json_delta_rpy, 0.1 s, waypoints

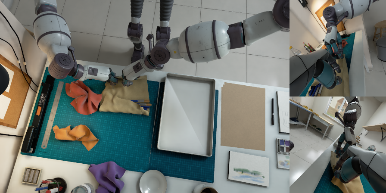R 566 -139 48, -5 24 -97, -2 97 24, 0, tips 22 51 151, 30 70 154, 6 69 153. L 545 -28 54, 0 -9 -100, -59 81 -7, 11, tips 20 -42 153, 30 -74 155, 5 -73 154. Base. Camera 924 78 1038, -29 -3 -96, -14 99 1

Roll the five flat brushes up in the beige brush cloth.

{"right": {"position": {"x": 0.5, "y": -2.1, "z": -0.7}, "rotation": {"roll": 1.5, "pitch": 0.2, "yaw": -0.5}, "thumb": {"thumb_x": 0.4, "thumb_y": 5.8, "thumb_z": -2.0}, "index": {"index_x": -0.6, "index_y": -6.0, "index_z": -2.0}, "middle": {"middle_x": 0.1, "middle_y": -1.0, "middle_z": -0.9}}, "left": {"position": {"x": -0.9, "y": -8.2, "z": 2.0}, "rotation": {"roll": 1.4, "pitch": -0.5, "yaw": 13.0}, "grip": 0.16, "thumb": {"thumb_x": 1.2, "thumb_y": 4.9, "thumb_z": 0.0}, "index": {"index_x": -0.9, "index_y": -4.6, "index_z": -0.6}, "middle": {"middle_x": 0.0, "middle_y": -5.8, "middle_z": -0.2}}, "base": {"forward": -0.1, "left": 0.1, "turn_left": 0.0}}
